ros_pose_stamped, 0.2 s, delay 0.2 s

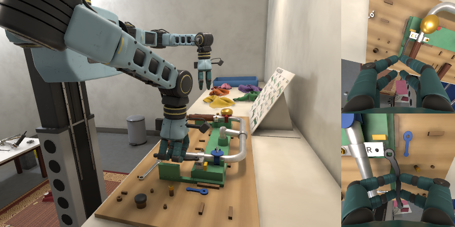R 401 -171 78, -6 0 -100, -2 -100 0, 3, tips 19 -10 108, 19 10 108, -19 9 108, -19 -10 108. L 404 367 205, 0 0 -100, 25 -97 0, 2, tips 19 11 130, 19 -7 128, -19 -9 128, -19 11 129. Base. Camera 564 -675 364, -30 92 -26, 95 30 -6
right_pose: {position: {x: 0.4008, y: -0.1713, z: 0.0776}, orientation: {x: 1.000, y: -0.008, z: -0.029, w: 0.002}}
right_gripper: {position: 0.0032}
right_thumb: {thumb_x: 0.0186, thumb_y: -0.0098, thumb_z: 0.1081}
right_index: {index_x: 0.0186, index_y: 0.0095, index_z: 0.1083}
right_middle: {middle_x: -0.0186, middle_y: 0.0093, middle_z: 0.1084}
right_ring: {ring_x: -0.0186, ring_y: -0.0101, ring_z: 0.1082}
left_pose: {position: {x: 0.4040, y: 0.3669, z: 0.2048}, orientation: {x: -0.992, y: -0.127, z: 0.002, w: 0.002}}
left_gripper: {position: 0.0017}
left_thumb: {thumb_x: 0.0186, thumb_y: 0.0107, thumb_z: 0.1300}
left_index: {index_x: 0.0186, index_y: -0.0071, index_z: 0.1280}
left_middle: {middle_x: -0.0186, middle_y: -0.0090, middle_z: 0.1283}
left_ring: {ring_x: -0.0186, ring_y: 0.0106, ring_z: 0.1288}
base: {forward: 0.0000, left: 0.0000, turn_left: 0.000}

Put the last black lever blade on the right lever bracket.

right_pose: {position: {x: 0.3982, y: -0.1692, z: 0.0780}, orientation: {x: 0.999, y: -0.007, z: -0.033, w: 0.001}}
right_gripper: {position: 0.0000}
right_thumb: {thumb_x: 0.0186, thumb_y: -0.0037, thumb_z: 0.1039}
right_index: {index_x: 0.0186, index_y: -0.0013, index_z: 0.1003}
right_middle: {middle_x: -0.0186, middle_y: -0.0008, middle_z: 0.0999}
right_ring: {ring_x: -0.0186, ring_y: 0.0006, ring_z: 0.1005}
left_pose: {position: {x: 0.4042, y: 0.3667, z: 0.2048}, orientation: {x: -0.992, y: -0.127, z: 0.001, w: 0.001}}
left_gripper: {position: 0.0000}
left_thumb: {thumb_x: 0.0186, thumb_y: 0.0049, thumb_z: 0.1270}
left_index: {index_x: 0.0186, index_y: 0.0005, index_z: 0.1238}
left_middle: {middle_x: -0.0186, middle_y: 0.0003, middle_z: 0.1243}
left_ring: {ring_x: -0.0186, ring_y: 0.0010, ring_z: 0.1249}
base: {forward: 0.0000, left: 0.0002, turn_left: 0.000}
